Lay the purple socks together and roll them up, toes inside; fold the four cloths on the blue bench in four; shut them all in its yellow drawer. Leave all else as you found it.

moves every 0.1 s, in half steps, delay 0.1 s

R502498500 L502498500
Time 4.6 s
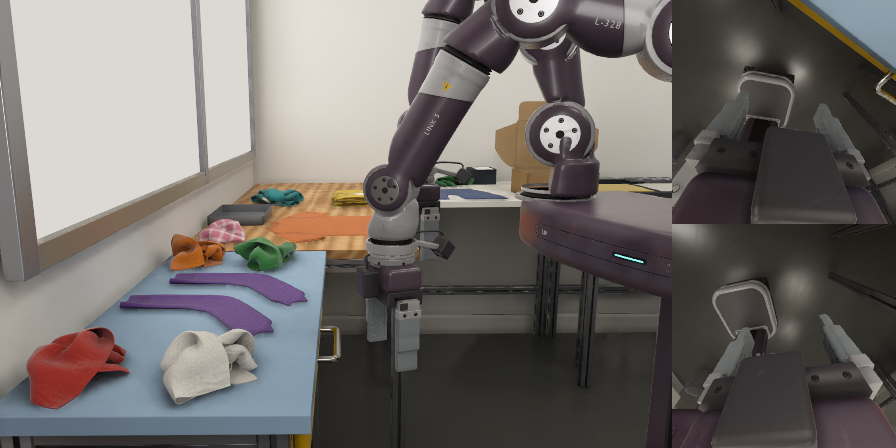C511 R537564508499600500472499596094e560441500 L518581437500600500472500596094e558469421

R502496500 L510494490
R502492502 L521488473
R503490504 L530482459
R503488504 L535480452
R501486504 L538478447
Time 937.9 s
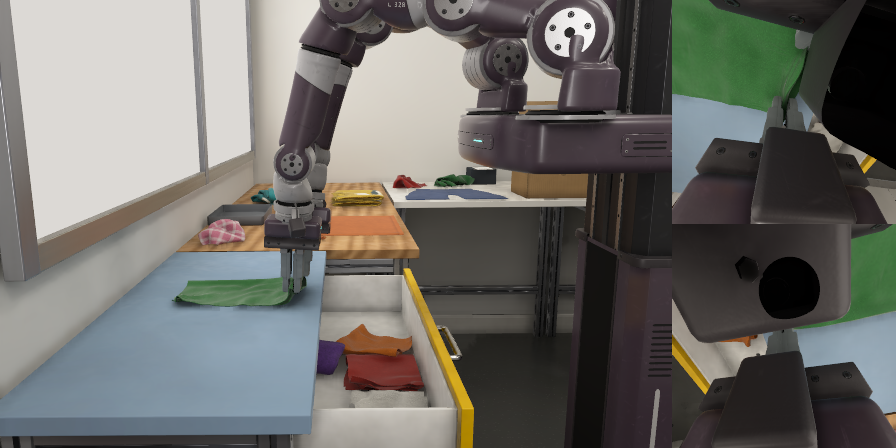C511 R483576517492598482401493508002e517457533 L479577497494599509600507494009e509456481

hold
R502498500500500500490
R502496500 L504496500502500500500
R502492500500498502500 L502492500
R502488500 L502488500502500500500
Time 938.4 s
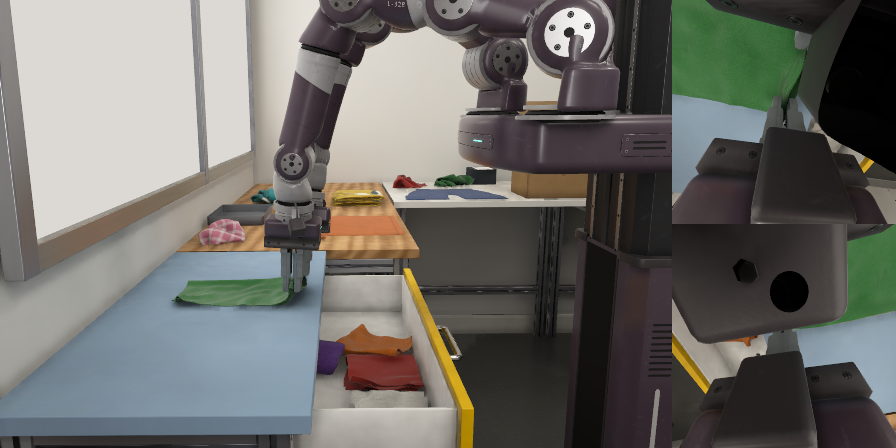C511 R483576517492598482401493508002e517456533 L480576497494599510600507494009e509455480

R502486500500498502500 L504484500504500502500
R502486500500498502500 L504484498504500502500
R502486500500498502500 L502484498504498502500
R502488500 L504488500
R502492500500498500500 L502490500502500500500
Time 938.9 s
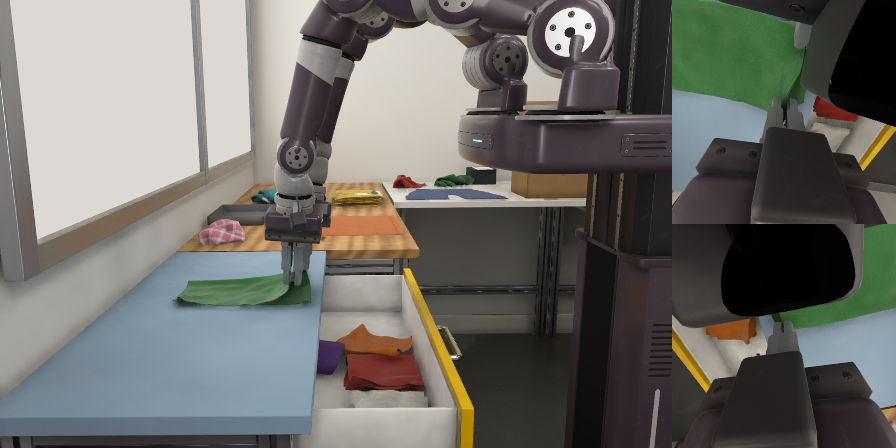C511 R483572517490598481401491506002e519453534 L480573497493599513600508495009e510452479

L502494500502500500500
hold
hold
R504504500 L504506498
R506512500 L508514498498502500500
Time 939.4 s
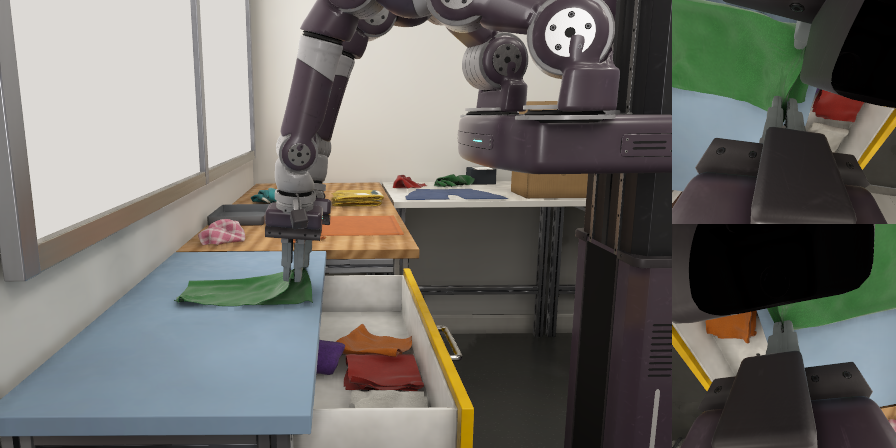C511 R483572517491598481401491505002e519453534 L480572497493599514600508495009e510452479

R506520498 L510522498496502500500
R508526498 L510528498494500498500
R506526500 L510530498494500498500
R508524500 L508526498494502500500
R506520500 L508520498496502500500
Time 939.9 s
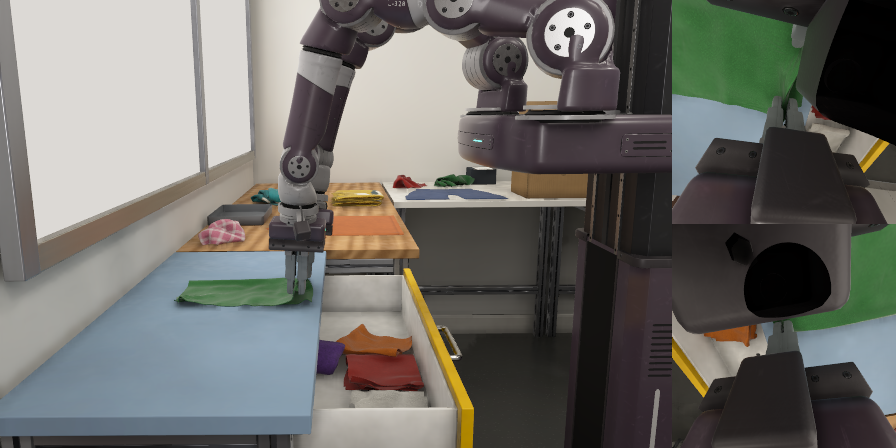C511 R484579517491598481400492505002e518460533 L482579497494599510600507494009e509458481

R504514500 L506514498498500500500
R504506500 L504506498498500500500
hold
hold
hold
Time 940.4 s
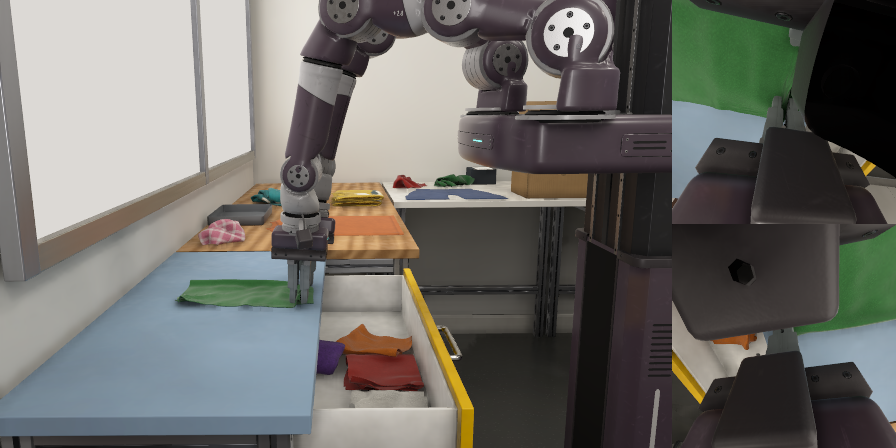C511 R484581517490598481401491505002e518461533 L483582497494600508600506493009e509460482

L502498500500500500523
hold
hold
hold
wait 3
L504494500
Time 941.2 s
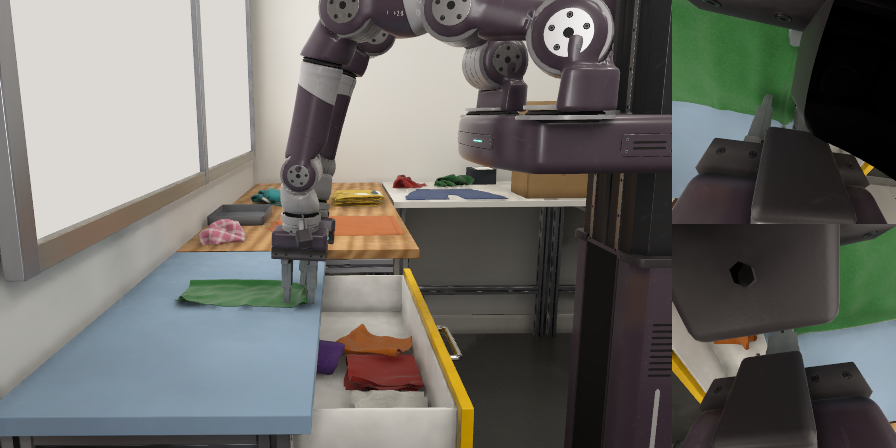C511 R485581517490598481401491505002e518461533 L483582497494600508600506493032e509460482

L506490500
L508488500
L506488500
L504492500500498500500
L504496500
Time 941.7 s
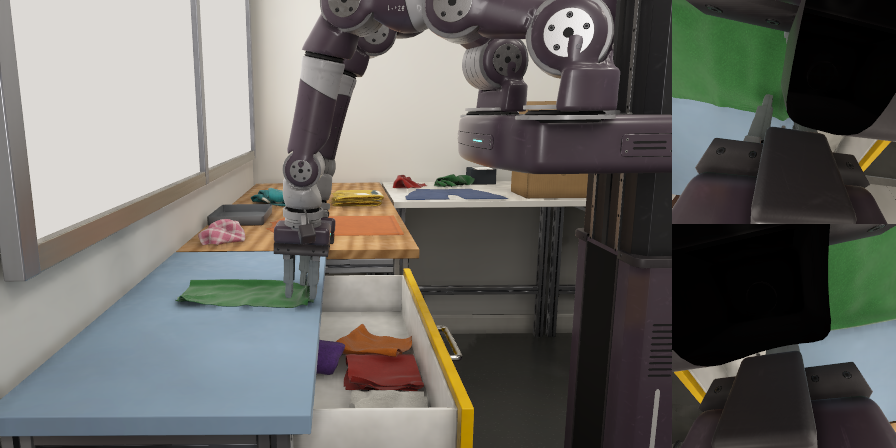C511 R485581517490598481401491505002e518461533 L484580497494600507600506494032e509457482

hold
hold
R502498504 L504498502500500502500
R502498508 L506498506500500504500
R502496510 L508498510500502504500
R502496510 L508498510500502504500
